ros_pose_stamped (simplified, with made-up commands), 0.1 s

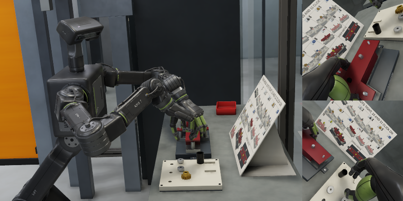R 461 -237 133, 1 0 -100, 98 18 1, 34, tips 15 23 124, 24 72 125, 7 71 126, -10 41 66, -22 39 60. L 486 5 59, 0 1 -100, -85 53 1, 62, tips 16 -10 124, 23 -92 125, 6 -82 125, -10 -41 57, -22 -41 51. Base. Camera 525 -1689 703, -12 95 -28, 99 10 -7
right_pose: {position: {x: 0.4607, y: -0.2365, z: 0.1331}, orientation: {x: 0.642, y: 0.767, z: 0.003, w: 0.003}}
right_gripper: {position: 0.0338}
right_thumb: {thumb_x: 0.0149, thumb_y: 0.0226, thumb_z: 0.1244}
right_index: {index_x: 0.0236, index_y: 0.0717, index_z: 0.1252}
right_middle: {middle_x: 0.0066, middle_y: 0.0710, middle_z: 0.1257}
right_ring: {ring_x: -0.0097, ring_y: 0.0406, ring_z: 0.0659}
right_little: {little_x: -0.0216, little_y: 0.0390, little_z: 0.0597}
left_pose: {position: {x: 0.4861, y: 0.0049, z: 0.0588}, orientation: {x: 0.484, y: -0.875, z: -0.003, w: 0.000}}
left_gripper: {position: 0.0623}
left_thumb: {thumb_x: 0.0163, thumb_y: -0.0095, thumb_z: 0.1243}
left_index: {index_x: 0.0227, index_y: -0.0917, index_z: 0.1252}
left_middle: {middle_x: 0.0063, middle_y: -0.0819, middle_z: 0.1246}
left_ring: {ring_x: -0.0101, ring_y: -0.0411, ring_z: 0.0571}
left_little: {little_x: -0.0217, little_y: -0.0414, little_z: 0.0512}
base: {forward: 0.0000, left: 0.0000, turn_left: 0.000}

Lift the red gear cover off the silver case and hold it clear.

right_pose: {position: {x: 0.4603, y: -0.2366, z: 0.1334}, orientation: {x: 0.642, y: 0.767, z: 0.003, w: 0.003}}
right_gripper: {position: 0.0330}
right_thumb: {thumb_x: 0.0147, thumb_y: 0.0221, thumb_z: 0.1246}
right_index: {index_x: 0.0236, index_y: 0.0718, index_z: 0.1252}
right_middle: {middle_x: 0.0067, middle_y: 0.0709, middle_z: 0.1257}
right_ring: {ring_x: -0.0097, ring_y: 0.0407, ring_z: 0.0659}
right_little: {little_x: -0.0216, little_y: 0.0397, little_z: 0.0588}
left_pose: {position: {x: 0.4866, y: 0.0054, z: 0.0748}, orientation: {x: 0.482, y: -0.876, z: -0.002, w: -0.001}}
left_gripper: {position: 0.0472}
left_thumb: {thumb_x: 0.0154, thumb_y: -0.0467, thumb_z: 0.1163}
left_index: {index_x: 0.0226, index_y: -0.0730, index_z: 0.1247}
left_middle: {middle_x: 0.0054, middle_y: -0.0663, middle_z: 0.1209}
left_ring: {ring_x: -0.0100, ring_y: -0.0420, ring_z: 0.0564}
left_little: {little_x: -0.0211, little_y: -0.0409, little_z: 0.0514}
base: {forward: -0.0001, left: -0.0001, turn_left: 0.000}
